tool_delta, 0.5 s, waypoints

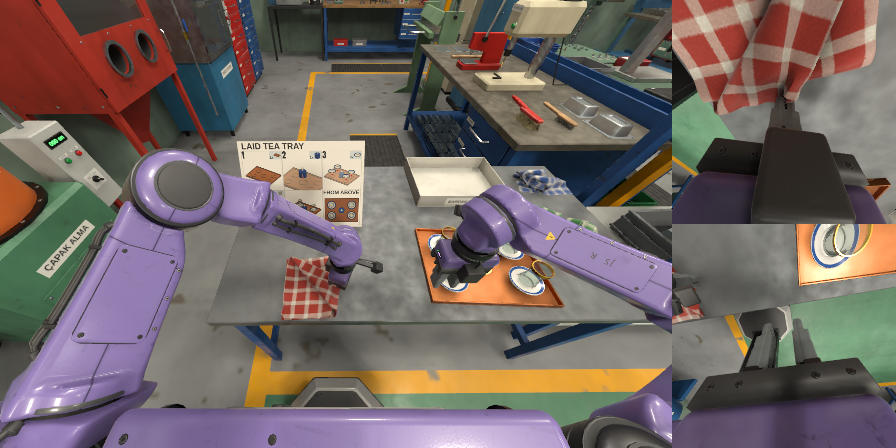R 237 456 222, 0 100 0, 100 0 2, 27. L 19 637 297, 0 100 0, 37 0 93, 2. Base. Head 0 50. Camera 1452, 0 77 64, 100 0 0

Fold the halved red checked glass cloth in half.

R500500500 L513483452498497517502 B500500500
